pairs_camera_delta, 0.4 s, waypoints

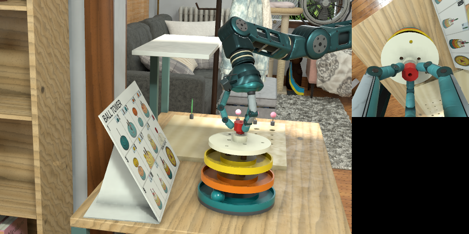R 170 18 1337, -4 96 27, -38 -27 88, 32, tips 0 -24 152, 21 12 152, -21 12 152. Base. Camera 585, 3 -96 -27

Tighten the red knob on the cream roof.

position x=+0 y=+0 z=-1 rotation rx=-0.7 ry=+24.8 rz=+6.8 grip=-16 thumb thumb_x=+0 thumb_y=+6 thumb_z=-2 index index_x=-8 index_y=-5 index_z=-3 middle middle_x=+9 middle_y=-5 middle_z=-3 | base forward=+0 left=+0 turn_left=+0.0
